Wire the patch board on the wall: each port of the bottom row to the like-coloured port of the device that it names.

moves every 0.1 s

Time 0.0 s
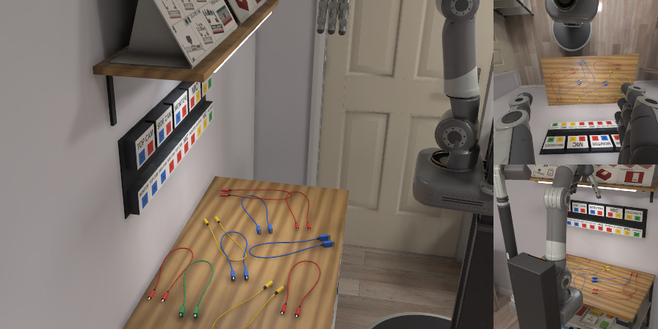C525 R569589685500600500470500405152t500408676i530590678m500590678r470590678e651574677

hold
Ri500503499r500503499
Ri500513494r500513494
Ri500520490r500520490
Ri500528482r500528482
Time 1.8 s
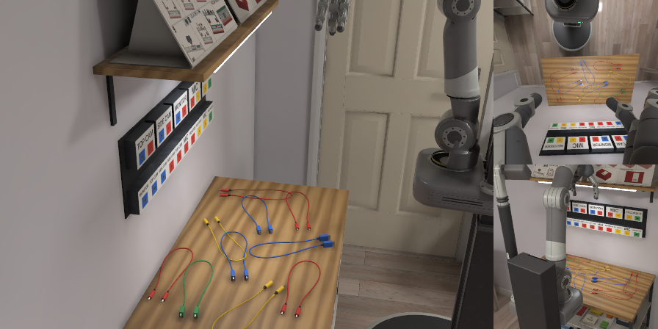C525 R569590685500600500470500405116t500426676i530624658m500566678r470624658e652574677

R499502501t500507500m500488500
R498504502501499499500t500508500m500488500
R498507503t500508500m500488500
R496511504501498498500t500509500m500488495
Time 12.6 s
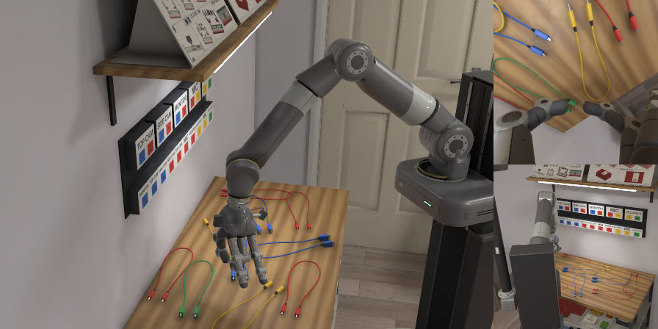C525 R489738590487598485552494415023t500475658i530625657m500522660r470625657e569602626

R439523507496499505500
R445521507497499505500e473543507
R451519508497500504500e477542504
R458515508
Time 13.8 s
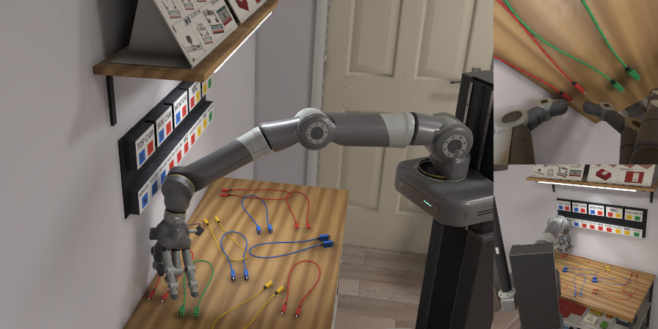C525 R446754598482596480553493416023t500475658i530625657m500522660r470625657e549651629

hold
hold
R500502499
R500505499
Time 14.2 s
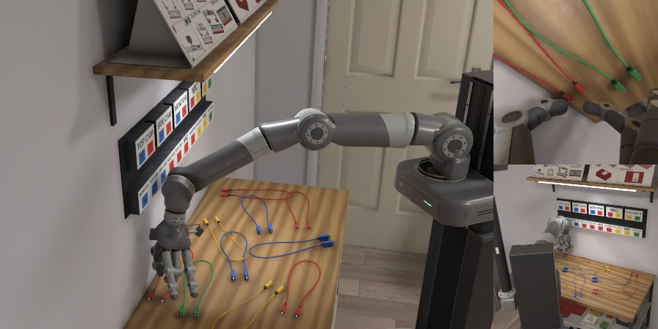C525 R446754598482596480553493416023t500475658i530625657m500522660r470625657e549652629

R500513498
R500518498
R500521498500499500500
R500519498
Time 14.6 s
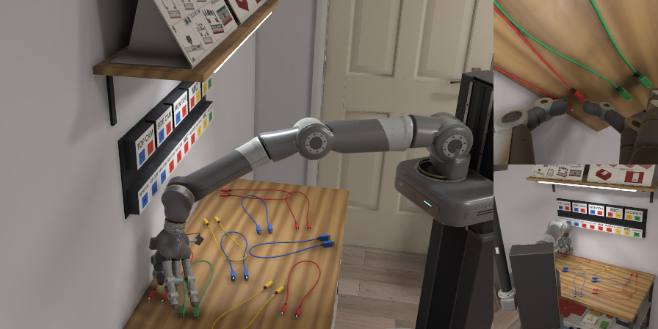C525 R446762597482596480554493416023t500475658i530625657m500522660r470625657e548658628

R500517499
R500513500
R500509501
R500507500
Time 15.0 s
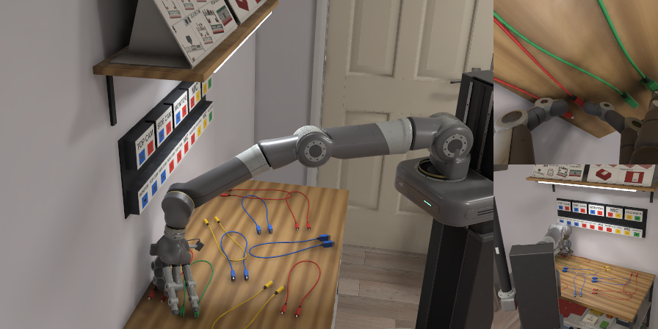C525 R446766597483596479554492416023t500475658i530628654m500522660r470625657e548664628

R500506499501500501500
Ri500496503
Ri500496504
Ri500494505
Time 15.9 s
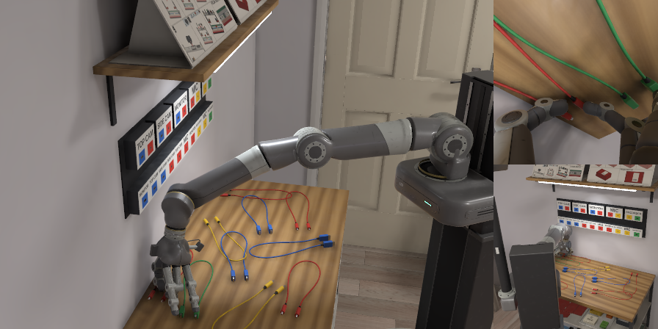C525 R446767597483596479554491416023t500475658i530627654m500522660r470625657e548665628

R502503500i500493506
R503504499i500493507
Ri500493507
Ri500492507
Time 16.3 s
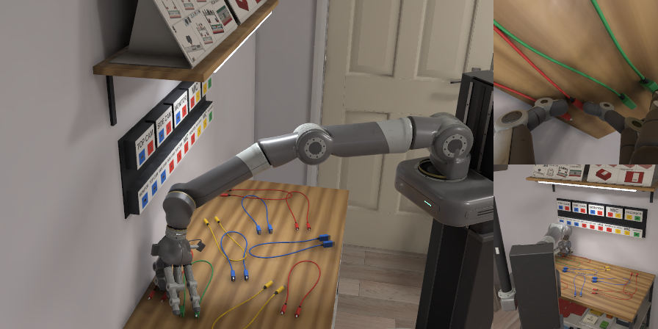C525 R447766597483596479553491416023t500475658i530627654m500522660r470625657e548662628

Ri500493507
hold
Rt500503500m500498500
Rt500505500i500497503m500495500
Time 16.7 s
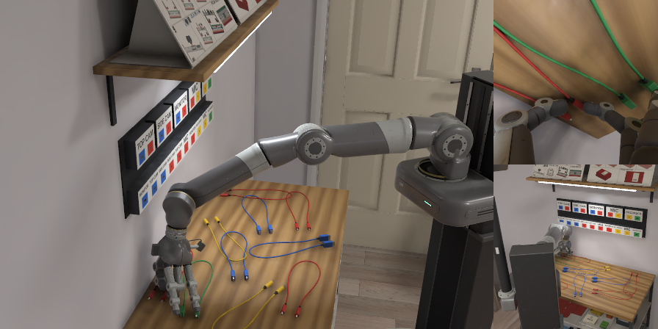C525 R447766597483596478553490416023t500475658i530627655m500522660r470625657e548663629

Rt500505500i500498502
Rt500504500m500495500
Rt500503500m500495500
Rt500503500m500495500
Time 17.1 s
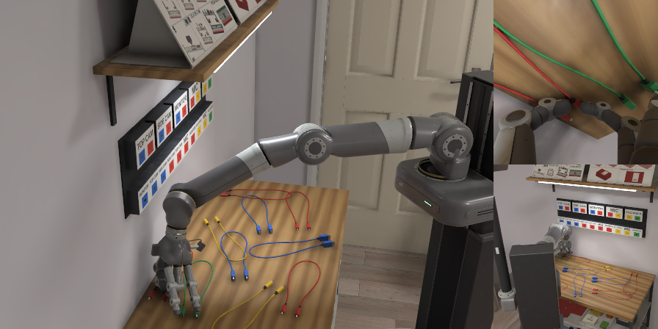C525 R447766597483596478554490416013t500480658i530628654m500517660r470625657e548663629

Rt500500499m500495500
Rt500498499m500495500
Rm500495500
Rm500496501
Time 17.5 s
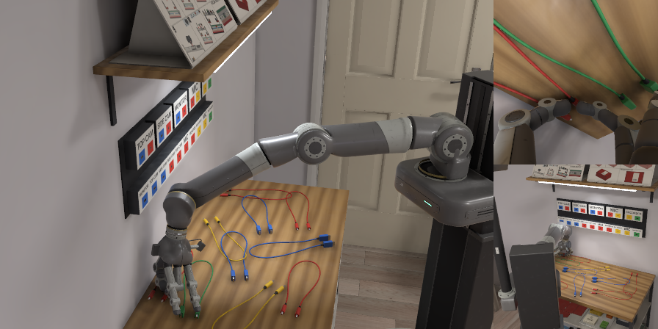C525 R447766597483596479554491416007t500480658i530628654m500510659r470625657e548662629

Rt500502500m500499500
Rt500511495i500494506m500488493r500496503
Rt500518491i500490509m500479485r500493506
Rt500519489m500475482r500493506
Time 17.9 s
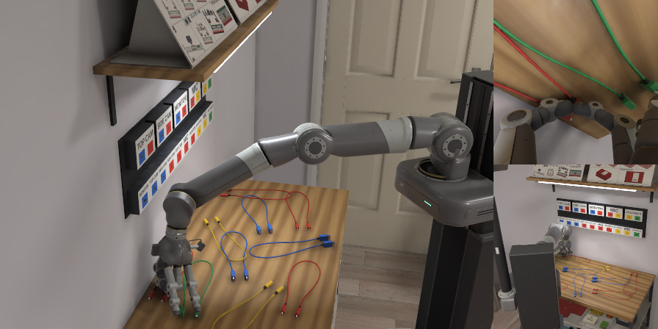C525 R447766597483596478554491416000t500485655i530628654m500503656r470621660e548662628

Rt500517491i500491508m500478485r500492506
Rt500517491m500477484r500492506
Ri500492507m500476483r500492506
Rt500517490m500475482r500492505
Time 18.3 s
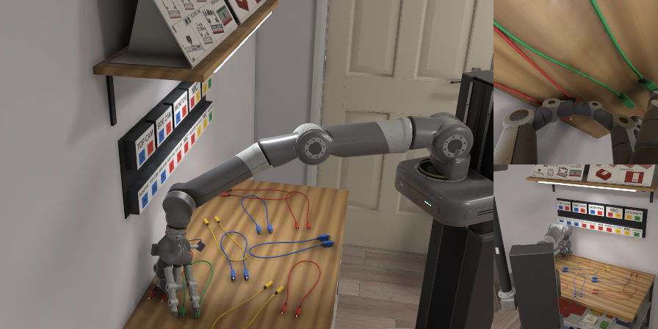C525 R447766597483596478553490416000t500487656i530626656m500504657r470612667e548663628

R500505500t500517490r500492505
Rt500516490m500476482r500492505
Rt500512493m500481487r500492505
Rt500508495m500486491r500492505
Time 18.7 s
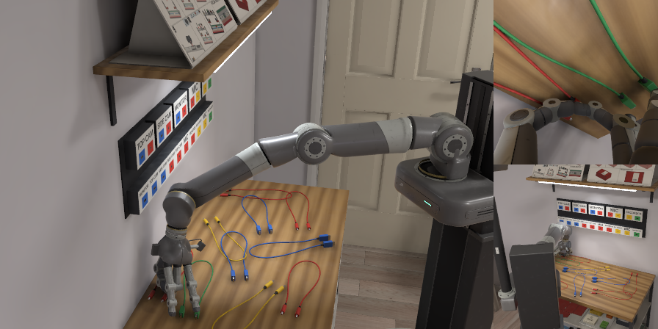C525 R447766597483596478553490416000t500487656i530626656m500504657r470604672e548662628

R500504500t500504497m500491495r500491504
R500501500t500501498m500497498r500491504
R499497500t500497500m500503501r500492504
R499489500t500497501i500493506m500504502r500499500
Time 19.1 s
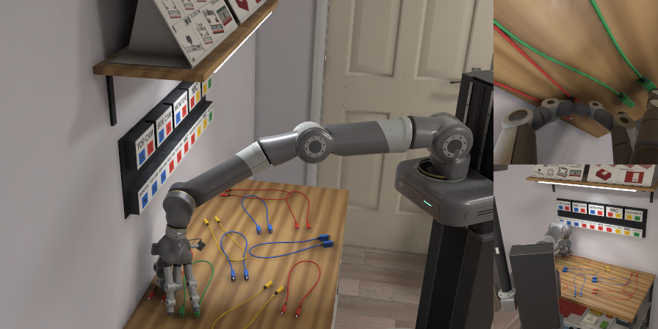C525 R447766597483596479553491416000t500485656i530624657m500504657r470594677e548661628

R500481500t500498500i500493506r500506496
R500476500t500500499i500492506m500500499r500513493
R500476500t500504498m500494497r500515492
R500483500t500505498m500493496r500513493
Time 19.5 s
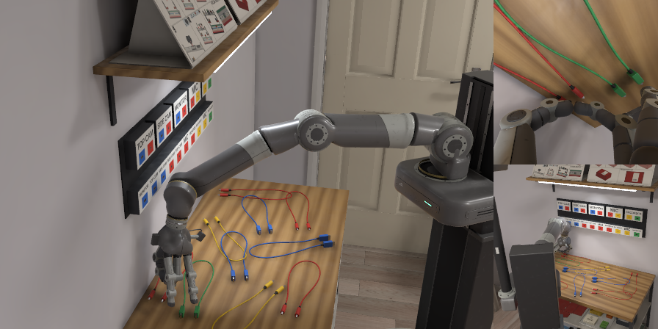C525 R447756597482596480554493416000t500484656i530614665m500506658r470603672e549651629

R500491500t500498502i500510492m500504503r500522484
R500496500t500501502i500511491m500505503
hold
Rt500503501m500501501
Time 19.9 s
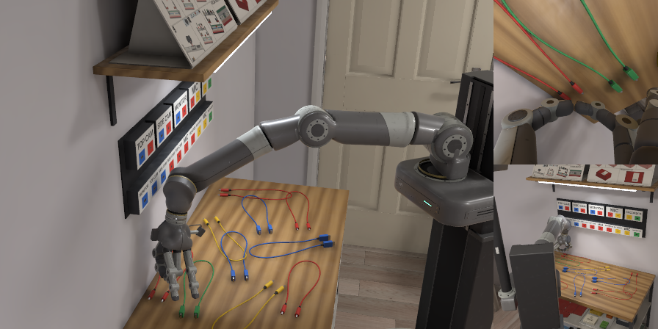C525 R447754597482596480554493416001t500485657i530623658m500509660r470623658e549649629

Rt500503500
Rt500498500m500506500
R499501499500502500500t500489500m500514500
R498502498500505501500t500488500m500514500
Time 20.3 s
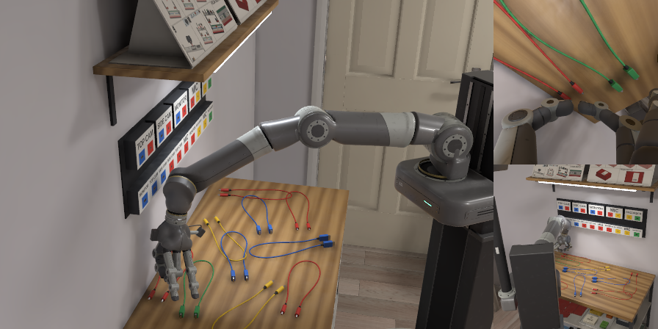C525 R446754597481596481552493415011t500482658i530624657m500517660r470624657e549650628

R496506494499511502500
R493509491499518503500m500504500
R491512490498523504500t500499500m500501500
R490512488497525504500
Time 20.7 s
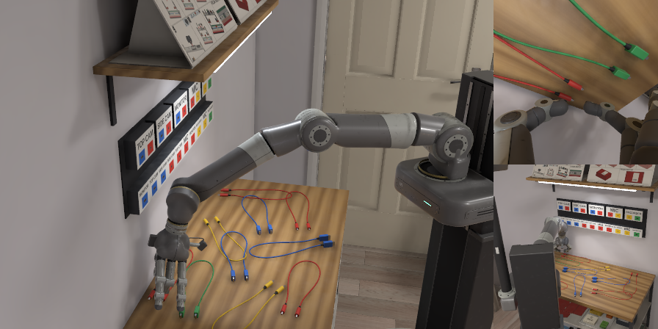C525 R443758593472595485526493404024t500475657i530624657m500523660r470624657e550650624

R493514491498519504500
R496516495499511503500
R499517498499505502500
R500516500
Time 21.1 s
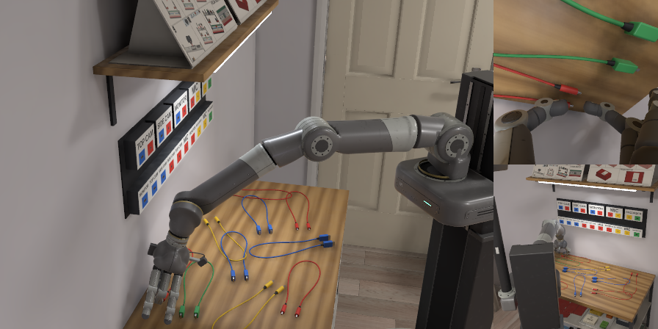C525 R441765591467594488511491401024t500476658i530624657m500523660r470624657e550655619

R505513499500500500500
R509506498
R511500497
R512499497
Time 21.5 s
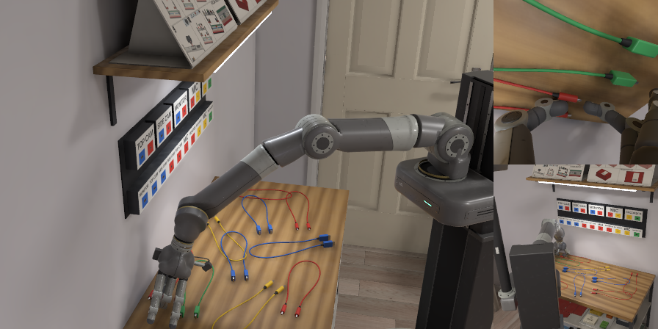C525 R444767590467594488511491401024t500476658i530624657m500523660r470624657e550653618

R510493498
R505485499500498499500
R503480502501490498500
R503482506503482497500
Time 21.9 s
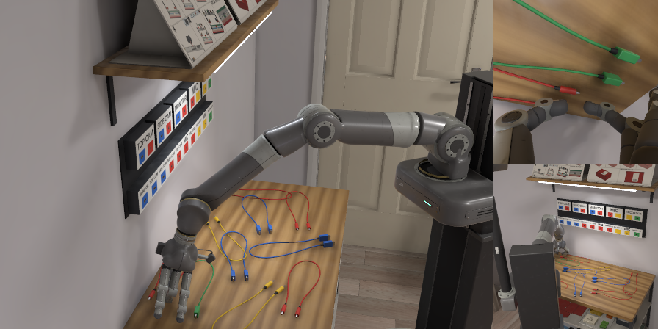C525 R448761590470594486521493403024t500476658i530624657m500523660r470624657e551646620

R504485509503473497500
R506488509503466496500
R506489510502465496500
R505491509501468497500
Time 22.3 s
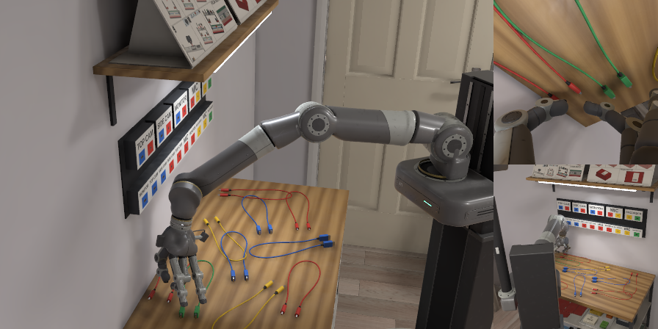C525 R450756594483596478564494424024t500476658i530624657m500523660r470624657e549647629

R504494507500477498500
R503497504500487498500
R501499502500495499500
hold
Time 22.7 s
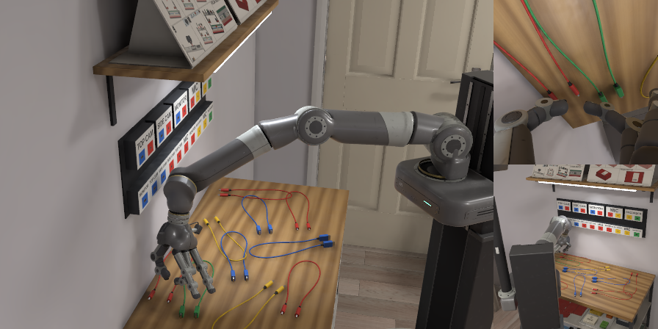C525 R451754595488596476577493436024t500476658i530624657m500523660r470624657e548650632

R500500500500500500500
hold
hold
hold
R500501501
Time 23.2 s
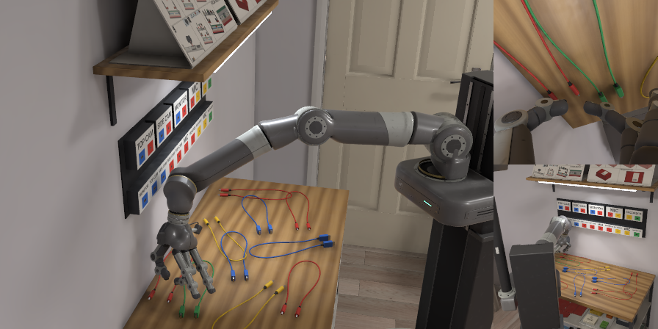C525 R451754595488596476577493436024t500476658i530624657m500523660r470624657e548650632

R500504501
R499509501500499500500
R498513501499498500500
R498517501499498500500
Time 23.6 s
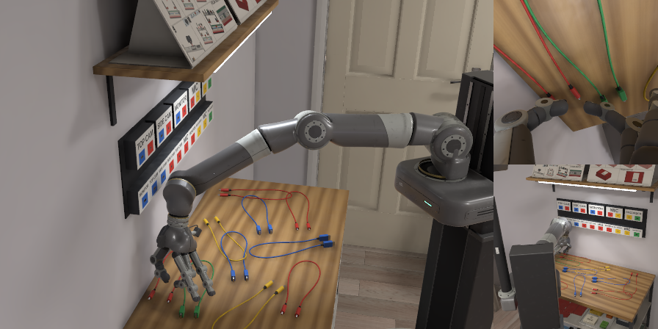C525 R451758596489596475578493438024t500476658i530624657m500523660r470624657e548655632

R498518501
R498516500500499500500
R499514500
R500512500
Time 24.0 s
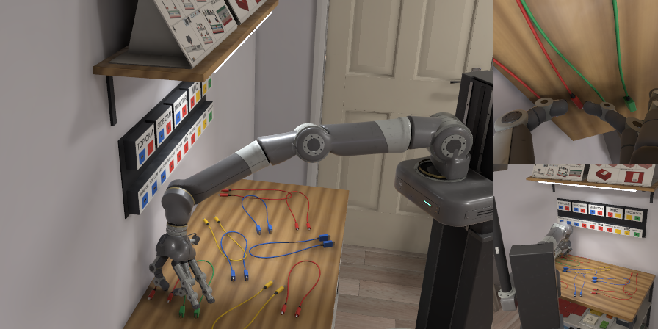C525 R450765596490596475579492439024t500476658i530624657m500523660r470624657e548663631

R500510500
R500506499
R500503499
hold
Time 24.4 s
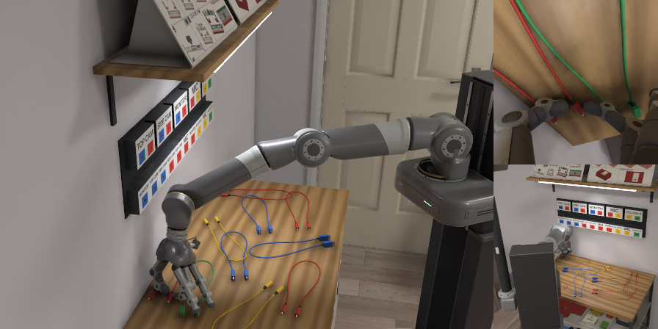C525 R450768596490596475579493439024t500476658i530624657m500523660r470624657e548666631

hold
hold
R499502500t500505500m500495500
R499503499
Rm500495500
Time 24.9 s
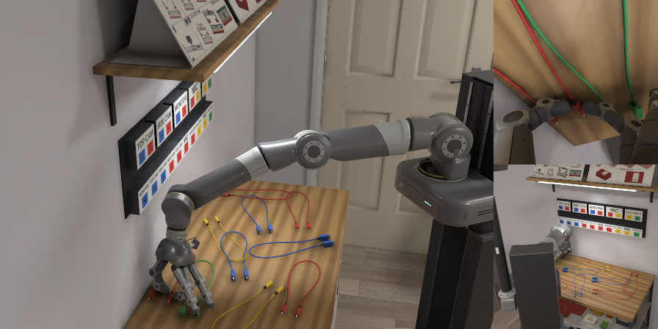C525 R450768596489596475579493439018t500479657i530624657m500520660r470624657e548668630

Rt500503501m500495500
Rm500495500
Rt500502501m500495500
Rt500503501m500495500
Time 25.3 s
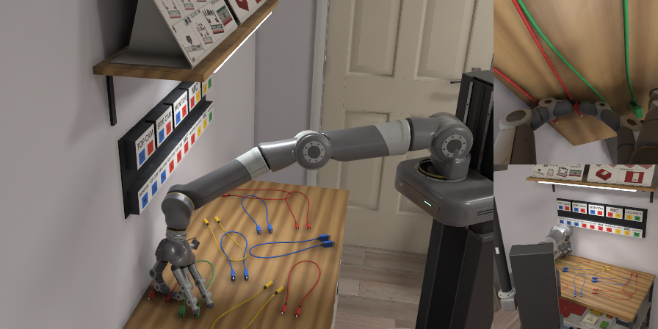C525 R450768596489596475579493439010t500481657i530624657m500515660r470624657e548668630

Rt500498501m500498500
Rt500505497i500497503m500489493r500497503
R501501499t500512492i500493506m500479485r500495505
R500498500t500513492m500478485r500493506
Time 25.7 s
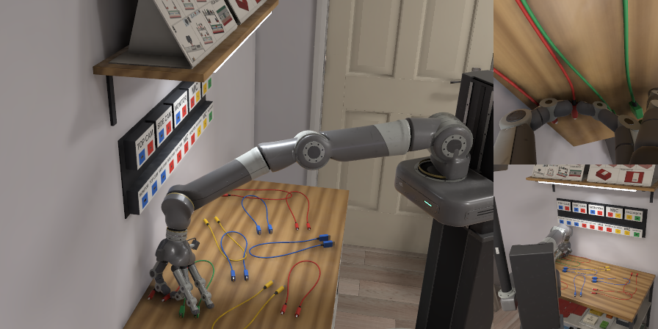C525 R450768596489596475579493439005t500483656i530622659m500511659r470623658e548668630

R500492500t500514493i500492506m500479487r500492506
R500484500t500512495i500492506m500482490r500492506
R500477500t500508497i500492506m500487493r500492506
R500475500i500492505r500492505
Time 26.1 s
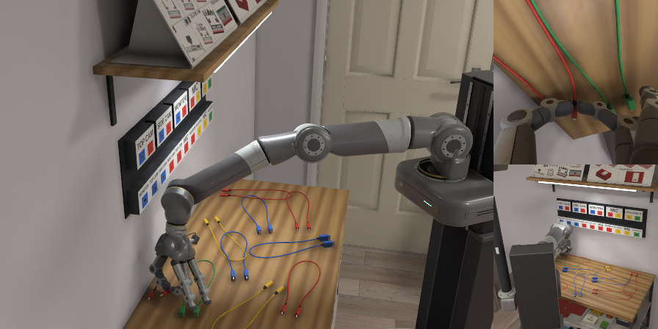C525 R450762595489596475579493439004t500484657i530613666m500511660r470614666e548661631

R500478500i500492505r500492505
R500485500t500509496i500492505m500485492r500492505
R500492500i500492505r500492505
Ri500492504r500492505
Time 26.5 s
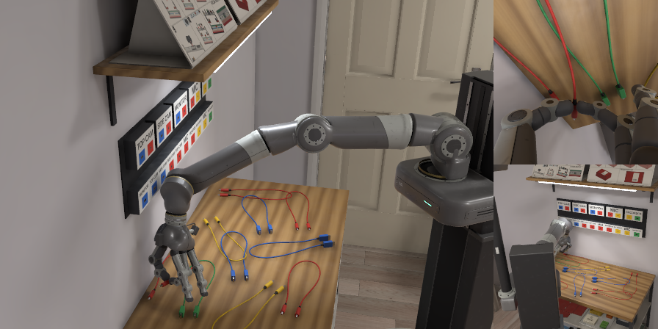C525 R450755595489596475579493439004t500484657i530604672m500511660r470604672e548655632

hold
hold
R501501499t500509495i500496502m500485491r500498501
R503503497
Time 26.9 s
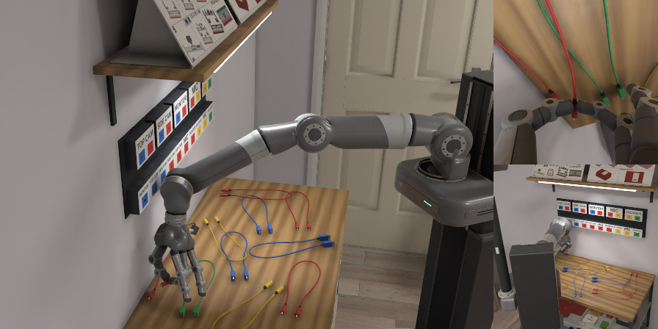C525 R450756595490596475579493439004t500484658i530597675m500511661r470599675e548655632

R506507492
R509511488
R510515486
R510517487
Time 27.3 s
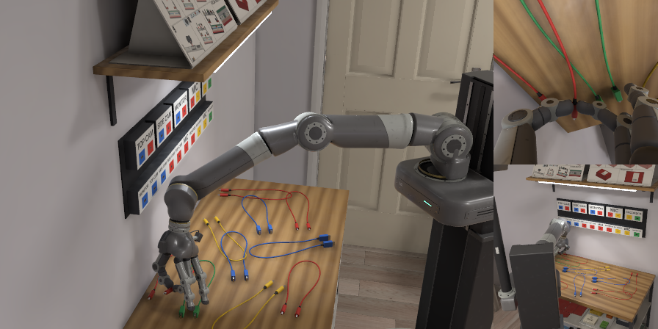C525 R453760591489596475579493439004t500484658i530595677m500511661r470598675e548654630

R507517491
R503515495
R501513498
R501513500t500510494i500499500m500483489r500499500
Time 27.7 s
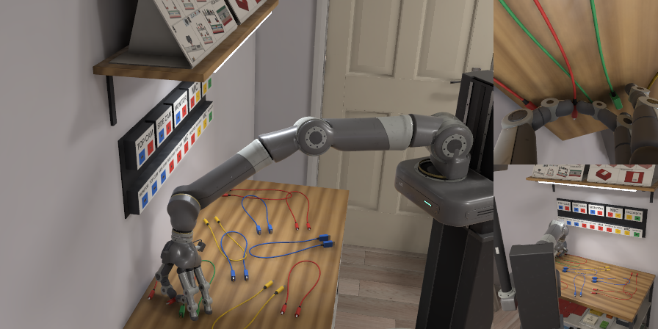C525 R455765588490596475579492439004t500484658i530596676m500511661r470598675e548658629

R501513499t500512493m500480487
R502513499t500514491m500477484r500499500
Rt500516490m500475482r500498501
Rt500517489m500472479
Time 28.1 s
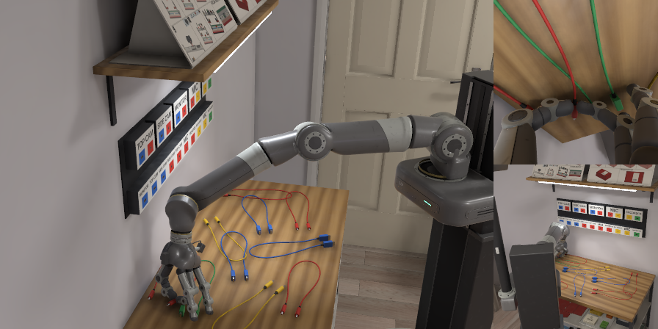C525 R455766588492596473578489439004t500484658i530598674m500511661r470596676e548661629

Rt500519487m500470476
hold
R500510499t500515491i500498501m500475483
Rt500505497i500499500m500491495
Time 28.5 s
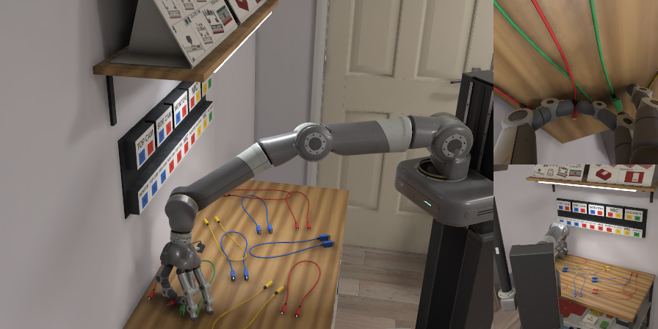C525 R455767588493596473578489439003t500484658i530598674m500511661r470595677e548661629

Rt500499500i500499500m500501500
Rt500497500i500500501m500502500
Rt500496500i500499501m500504500
Rt500495500m500505500
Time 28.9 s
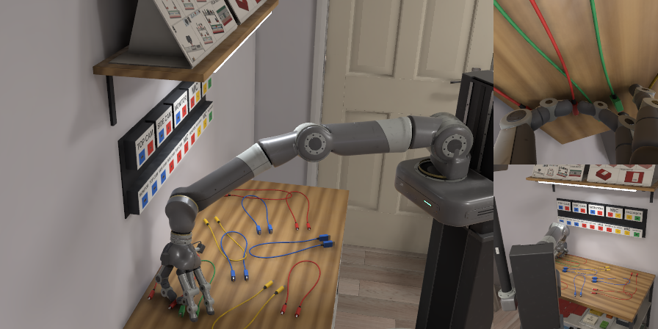C525 R455767588492596473578489439008t500482658i530601673m500513661r470595677e548661629

Rt500494500i500510495m500509500r500515492
Rt500496500i500513492r500517491
Ri500518489m500505499r500517490
Ri500516488r500513491
